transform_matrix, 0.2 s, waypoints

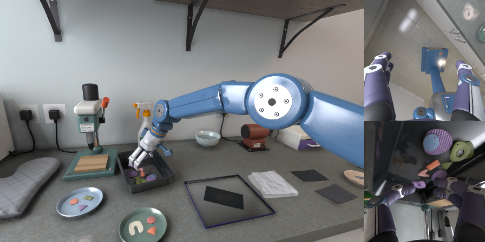R 807 -326 37, 46 8 -88, -17 99 0, 32, tips 0 -25 130, 12 24 130, -12 24 130. L 548 225 310, 0 0 -100, 0 -100 0, 126, tips 0 75 145, 12 -74 147, -12 -74 147. Camera 364 84 380, 53 -80 -29, -82 -56 5
right matrix: -0.872 -0.171 0.460 0.807 -0.150 0.985 0.082 -0.326 -0.467 0.003 -0.884 0.037; gripper: 0.032; thumb: 0.000 -0.025 0.130; index: 0.012 0.024 0.130; middle: -0.012 0.024 0.130
left matrix: 1.000 0.000 -0.003 0.548 0.000 -1.000 0.000 0.225 -0.003 0.000 -1.000 0.310; gripper: 0.126; thumb: 0.000 0.075 0.145; index: 0.012 -0.074 0.147; middle: -0.012 -0.074 0.147

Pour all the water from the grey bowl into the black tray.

right matrix: -0.870 -0.087 0.486 0.797 -0.046 0.994 0.095 -0.340 -0.491 0.060 -0.869 0.076; middle: -0.012 0.023 0.131
left matrix: 1.000 0.000 -0.001 0.547 0.000 -1.000 0.000 0.225 -0.001 0.000 -1.000 0.310
